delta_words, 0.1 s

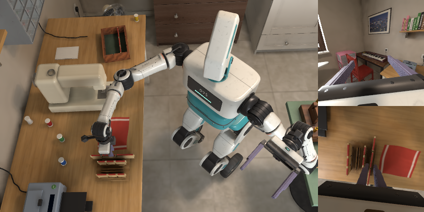R -308 1417 578, 0 100 1, 0 -1 100, 20. L 302 1066 317, -71 7 -70, -70 -13 70, 128. Base. Camera 1463, -4 86 51, 100 5 0

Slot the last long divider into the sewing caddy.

R left 1 down 4 tipaway 0 L right 0 tipaway 0
